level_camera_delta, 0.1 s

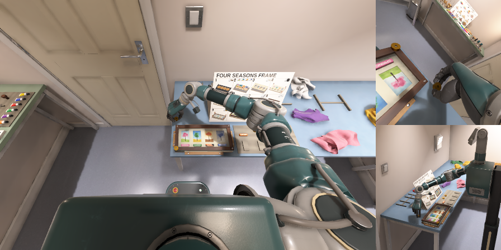R -68 640 382, 0 100 0, -95 0 -30, 16, tips 15 32 124, 24 62 125, 6 64 125, -11 43 56, -22 41 51. Base. Head 0 62. Camera 1494, 0 88 47, 100 0 0

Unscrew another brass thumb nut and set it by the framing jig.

R498500504501537500485t501511497i499497499m500493498r500500500l500500500
